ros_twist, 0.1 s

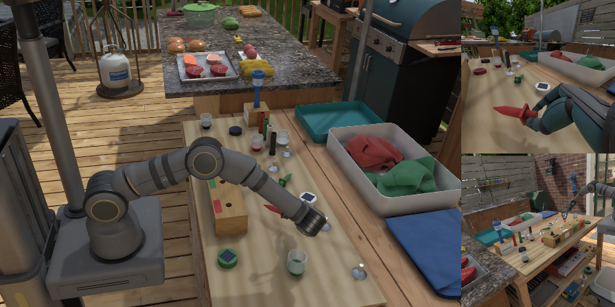R 565 67 74, -38 55 -74, 82 57 0, 5, tips 12 26 104, 14 50 106, 5 37 57. Base. Camera 225 -757 872, 16 82 -55, 98 -18 0

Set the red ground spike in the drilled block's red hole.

twist: {linear: {x: -0.013, y: 0.001, z: 0.230}, angular: {x: -0.38, y: -0.20, z: -0.41}}
gripper: {position: 0.000}
thumb: {thumb_x: 0.000, thumb_y: 0.000, thumb_z: 0.000}
index: {index_x: 0.000, index_y: 0.000, index_z: 0.000}
middle: {middle_x: 0.000, middle_y: 0.001, middle_z: -0.012}
cmd_vel: {linear: {x: 0.000, y: 0.000}, angular: {z: 0.00}}
